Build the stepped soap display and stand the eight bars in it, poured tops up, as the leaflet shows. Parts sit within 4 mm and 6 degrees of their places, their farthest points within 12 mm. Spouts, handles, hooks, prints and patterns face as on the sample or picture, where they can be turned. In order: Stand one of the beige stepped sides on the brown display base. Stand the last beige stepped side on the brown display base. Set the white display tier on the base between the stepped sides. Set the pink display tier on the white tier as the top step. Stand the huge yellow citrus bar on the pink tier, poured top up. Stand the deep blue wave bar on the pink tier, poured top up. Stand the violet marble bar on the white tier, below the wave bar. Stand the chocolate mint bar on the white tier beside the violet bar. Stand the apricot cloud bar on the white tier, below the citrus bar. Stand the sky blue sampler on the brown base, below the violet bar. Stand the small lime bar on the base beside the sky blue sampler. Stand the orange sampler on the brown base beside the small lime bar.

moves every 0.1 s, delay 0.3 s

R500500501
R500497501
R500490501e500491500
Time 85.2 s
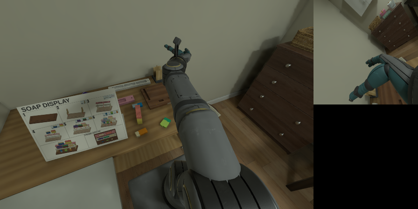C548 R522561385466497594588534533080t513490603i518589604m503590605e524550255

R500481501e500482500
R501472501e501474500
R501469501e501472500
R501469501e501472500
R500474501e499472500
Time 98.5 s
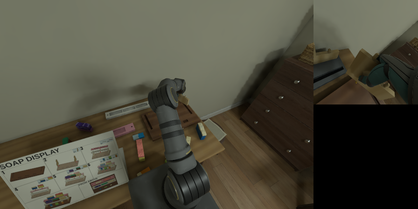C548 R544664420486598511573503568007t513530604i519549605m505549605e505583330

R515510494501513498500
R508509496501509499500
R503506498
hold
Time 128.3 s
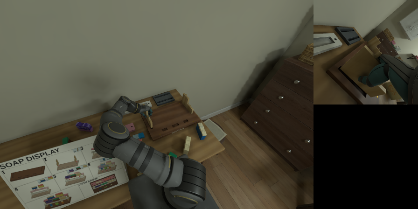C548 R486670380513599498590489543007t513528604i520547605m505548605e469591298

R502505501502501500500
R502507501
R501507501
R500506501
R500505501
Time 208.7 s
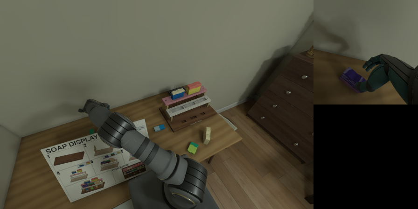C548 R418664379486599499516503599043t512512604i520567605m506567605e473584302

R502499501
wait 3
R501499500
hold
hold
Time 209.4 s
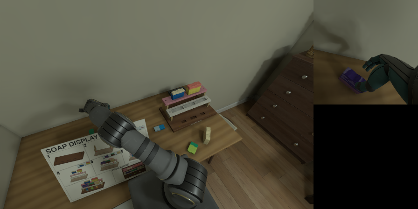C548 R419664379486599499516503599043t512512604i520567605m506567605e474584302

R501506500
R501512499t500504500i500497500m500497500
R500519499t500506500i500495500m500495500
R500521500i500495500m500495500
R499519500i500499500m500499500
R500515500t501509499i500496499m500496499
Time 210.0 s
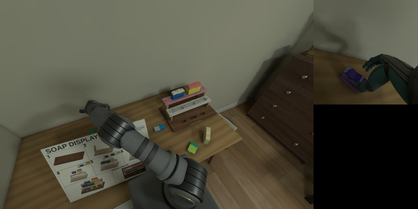C548 R419668378486599499516503599038t513514604i520565605m506565605e473586302

R500509500t500501500i500498500m500499500
Rt501507499i500495499m500495499
Rt500497500i500501500m500500501
Rt500500501i500498500m500498500
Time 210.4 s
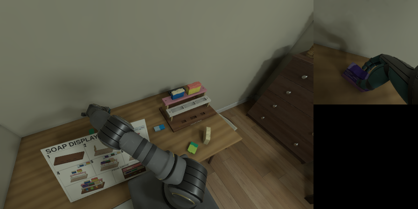C548 R418673378486599499516503599028t513520604i520561605m506561605e472589302

Rt499497501i500497501m500496501
Rm500495500
Rt500499500i500495500m500495500
Ri500494500m500499500
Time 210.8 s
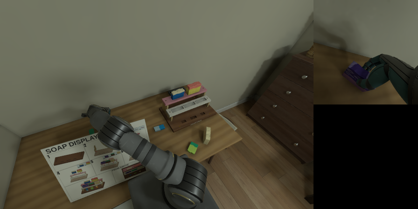C548 R418674378486599499516503599026t513520605i520558605m506558605e471589303

Ri500494500
Rt500505499i500498499m500498499
Rt501514497i499496498m500494498
Rt502521495i499493497m499491497
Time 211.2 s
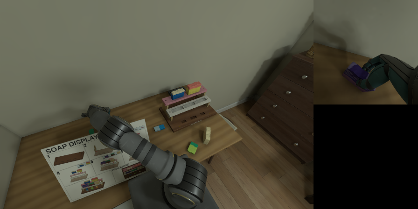C548 R418674378486599499516503599024t513518605i520553606m506555606e471589302

Rt502521494i498490497m499490496
Rt502521494i498489497m499489496
hold
Ri499489496
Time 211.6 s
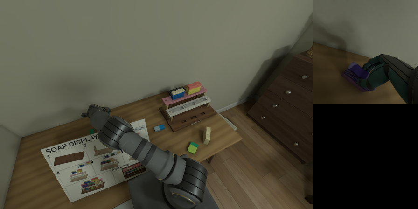C548 R418674378486599499516503599020t513521604i520554605m505554605e471589302

hold
hold
R502492501500499500500
R506485501500498500500
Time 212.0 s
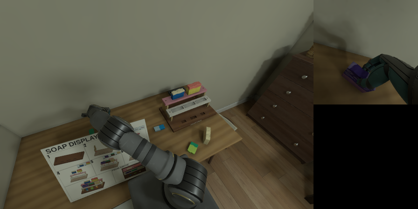C548 R418674378486599499516503599020t513521605i520553605m505553605e471589302

R516479503500496500500
R529478504499494500500
R543475507499491500500
R554472508499489500500
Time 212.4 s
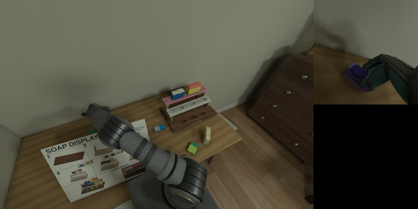C548 R419671378486599499514503599020t513521605i520553605m505553605e472588302

R561470508499488500500
R563470508499488500500
R564471509499489501500
R563471509499489501500
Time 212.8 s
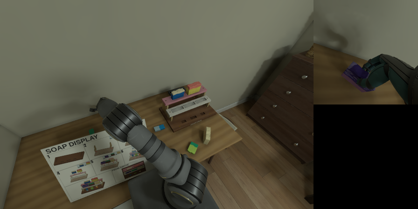C548 R436662381486599496502504600020t513521605i520553605m505553605e483572303

R564471508500489501500
R564470508500489500500
R564471507501490500500
R564472507501491500500
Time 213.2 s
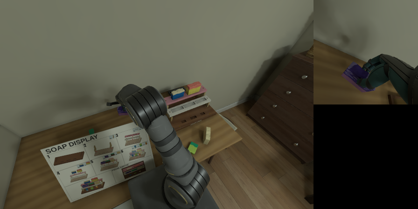C548 R457652384485599494489505599020t513521605i520553605m505553605e501560306

R565473506501492500500
R566474506501493499500
R567476506501494499500
R568479506502494499500
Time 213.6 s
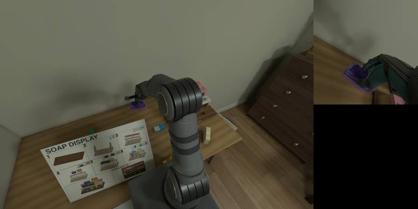C548 R478643386486599494478503598020t513521605i520553605m505553605e520554304

R569483506502494499500
R570486506503493499500
R570491506503493499500e533503494
R569497505503493499500
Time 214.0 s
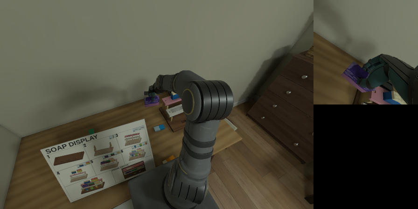C548 R500636388487599495471502596020t513521605i520553605m505553605e532551300

R566507505503493499500
R560516505503493499500
R547527504503494499500
R534533503502496499500
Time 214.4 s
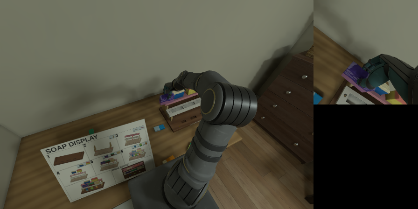C548 R522634390488599497464498593020t513521605i520553605m505553605e543553299

R519533501502497499500
R509527501
R502517500
hold
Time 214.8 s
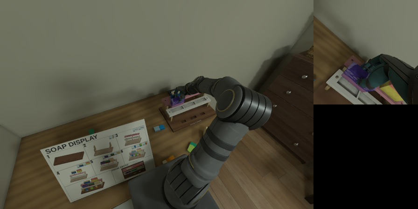C548 R536644392489599499458496591020t513521605i520553605m505553605e554559302

hold
hold
hold
hold
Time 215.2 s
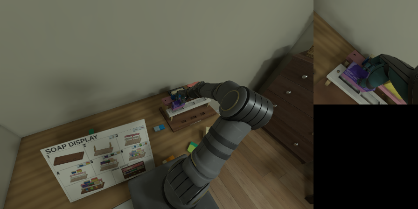C548 R536648392490599500457496590020t513521605i520553605m505553605e556561304

hold
R499499500
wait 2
R499502501499501499500
R498505502499501498500t501521493i498490497
R498507502
R499507501
R500506500
R500506500
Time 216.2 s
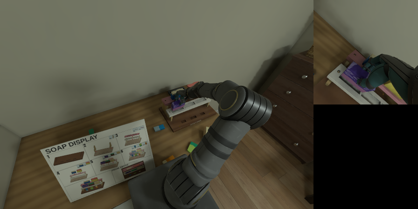C548 R536650392491600499458497591020t512521605i520553605m505553605e555561305

R500505500
R500504500
R499502498
R499501497
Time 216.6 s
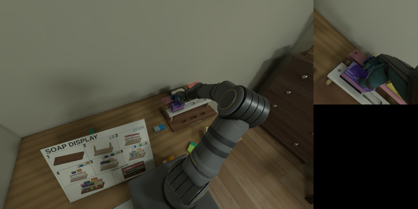C548 R536652392491600499458497591019t512521604i519553605m505554605e556561305

R499502498499500500500
R501502501498500501500
R502503503498500502500
R502503503498500503500
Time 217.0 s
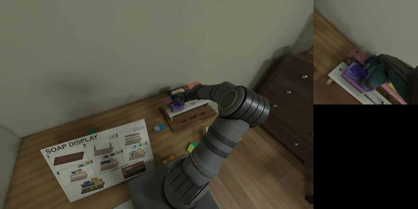C548 R536653391491600499458497591019t512521604i519553605m505554605e556562305

R501503502
hold
R500500501
hold
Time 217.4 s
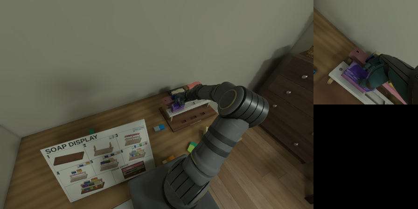C548 R536654392489599497458498591019t512521604i519553605m505554605e557563307

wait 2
R500501500
R500502500
R500503500
R500503500t501515496i499492498m500492497
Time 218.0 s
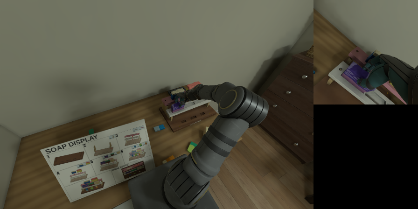C548 R536654392489599497458498591019t512521604i519553605m505554605e557564307

Rt500505499i500497499m500497499
Rt500499500i500501500m500501500
Rt500499500i500501500m500501500
Rt500499500i500502500m500502500
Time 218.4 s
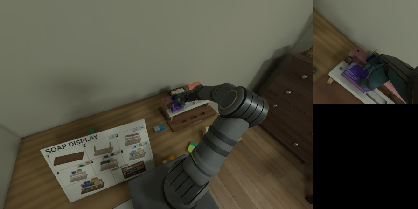C548 R536655392489599497458498591020t512521604i520554606m505554606e558564307

Rt500498500i500502500m500502500
Rt500495500i500507500m500507500
Rt500496500
Rt501499500
hold
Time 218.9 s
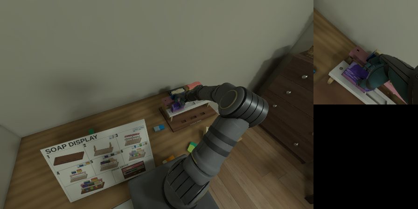C548 R536656392489599497458498591026t512518605i520557606m505557606e558564308

hold
hold
R500490500500499500500t500496500i500504500m500504500
R498481500500498500500t500495500i500505500
R490477496499494499500
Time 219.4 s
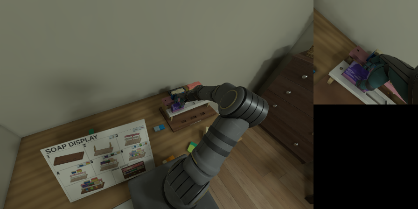C548 R536656392489599497458498591033t513516605i520562606m505563606e558564307

R479480492499490499500
R462486485498484498500
R449490480497480498500
R439493476496478498500
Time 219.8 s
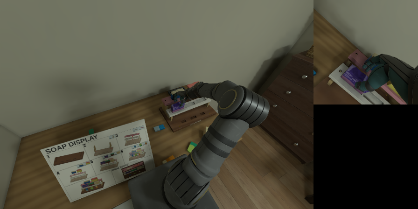C548 R534649391490599496453499588042t513512605i520567606m505566606e555561305

R435496474495477498500
R433498474496477498500
R432501474496477498500
R432502476496477499500
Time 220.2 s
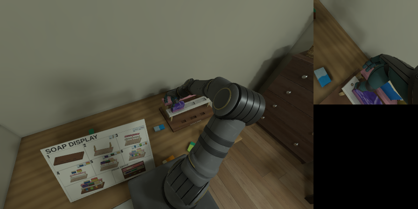C548 R518647384493599491436503577043t513512605i520567606m505566606e551559305

R432504478496477500500
R432506480497476500500
R431508482498476501500
R431509484499476501500
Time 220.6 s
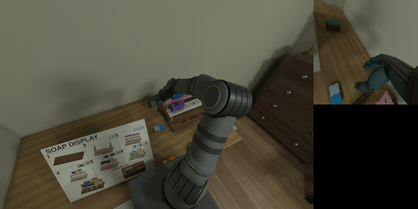C548 R493647374499599484416508554043t513512605i520567606m505566606e543558309

R431508485499476502500
R432507484501476502500
R432506482502476503500
R432506480503477504500
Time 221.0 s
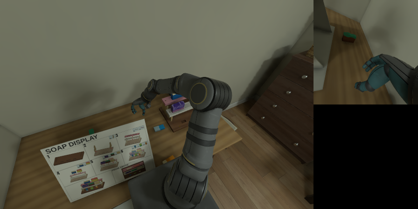C548 R470650368503598483404508528043t513512605i520567606m505566606e536563318

R432507479504478504500
R433509478505479504500
R434510477505479504500
R434512476505480504500
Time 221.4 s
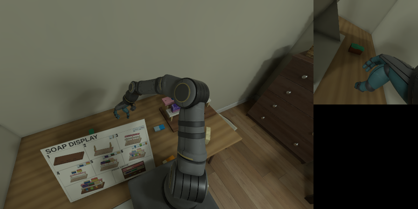C548 R447652362504599486400505502043t513512605i520567606m505566606e525570326

R435513475505481504500
R437514475506481503500
R442513477506482503500
R453512481505484503500
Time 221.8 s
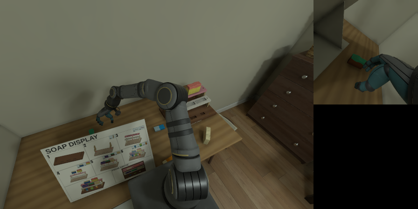C548 R425656354503600493402501478043t513512605i520567606m505566606e511579330

R466511486504487502500
R481512492
R492514497501496501500
R499511499
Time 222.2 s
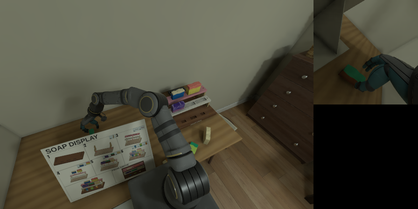C548 R408661347501600499409500459043t513512605i520567606m505566606e497589329

hold
hold
hold
hold
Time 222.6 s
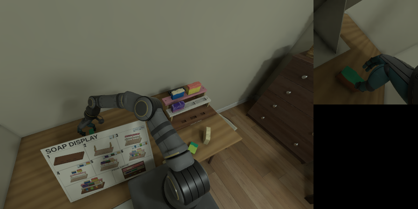C548 R405665346500600500410500456043t513512605i520567606m505566606e495592329

hold
hold
R501499501
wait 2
R502506500500499500500
R502514500501498500500t500504500i500497500m500496500
R503522500501497500500t500506500i500495500m500495500
R502525500i500495500
R501522500t500506499i500497499m500497499
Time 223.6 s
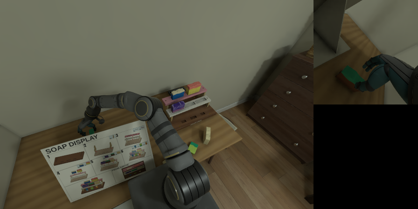C548 R406665346500600500410500456043t513512605i520567606m505566606e495592329

R501517500t500501500i500498500
R501510500
R501504501
Rm500501500
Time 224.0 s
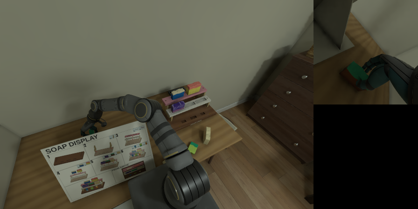C548 R406673346500600501411501454032t513517604i520562606m505562606e494596330

Rt500502500i500496499m500498500
Rt500505500i500494499m500496500
Ri500494500
Rt500505500i500498500m500496500
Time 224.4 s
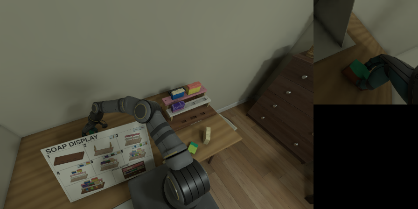C548 R406675346500600501411501454031t513517605i520561606m505561605e494598330

Rt500499500i500502500m500496500
Rt500501500i500499500m501500500
Rt501508498i500495499m500497499
Rt501517495i499491498m500494497
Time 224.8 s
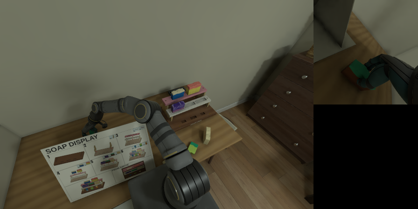C548 R406675346500600501411501454023t513521605i520557606m505557605e494598330

Rt502521493i499489497m499491496
hold
Rm499491497
Ri498489497
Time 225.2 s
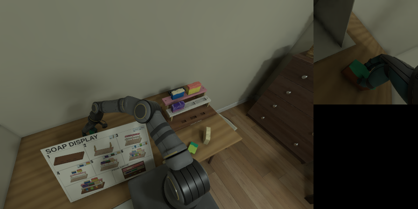C548 R406675346500600501411501454020t513523604i520556605m506556605e494598330

hold
hold
R502490501500502500500
R505480502499506500500
R511472506499512500500
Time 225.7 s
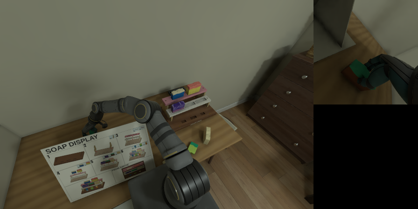C548 R406675346500600501411501454020t513523604i520556605m505556605e494598330

R519471509499518499500
R525472512499522498500
R529473514499524497500
R530474515498525497500
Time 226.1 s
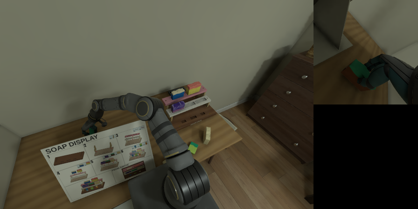C548 R409668347501600500407500464020t513523604i520556605m505556605e498590330

R531476516498525497500
R531477516499525497500
R531478516499524496500
R530478515499524496500
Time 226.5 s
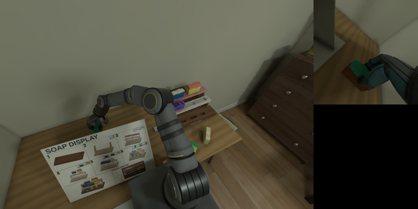C548 R418660352503600498400503492020t513523604i520556605m505556605e505577327

R529480515499524496500
R528481515500524496500
R527482514500524496500
R525483513500525495500
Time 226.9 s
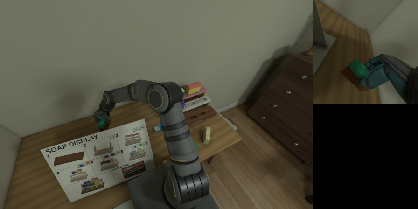C548 R427653357506600496402507516020t513523604i520556605m505556605e509569322

R523485512500525495500
R519487510501525496500
R517490509501524496500
R512492507502524496500
